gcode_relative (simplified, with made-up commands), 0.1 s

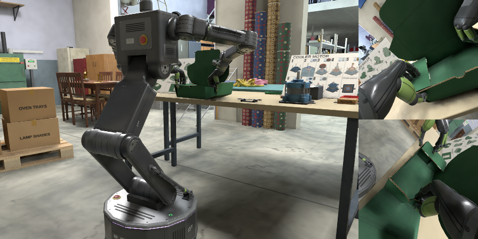R 477 -161 828, 4 -13 -99, 20 97 -12, 0, tips 16 40 123, 23 52 124, 3 51 123, -12 51 120, -23 49 108. L 448 72 863, 30 -1 -95, -95 8 -30, 53, tips 15 -13 124, 21 -80 125, 3 -82 124, -13 -77 121, -27 -78 110. Base. Camera -1125 -916 968, 83 53 -18, 54 -84 -1

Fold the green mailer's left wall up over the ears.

T1 G91 G1 X0.9 Y1.2 Z3.8 A-0.2 B-0.7 C0.0 S0.0
T1 M100 (thumb) -2.0 -17.0 9.0
T1 M100 (index) 1.0 7.0 3.0
T1 M100 (middle) 0.0 4.0 1.0
T1 M100 (little) 2.0 0.0 -1.0
T2 G91 G1 X0.3 Y-0.2 Z-0.2 A0.0 B0.0 C0.0 S49.6
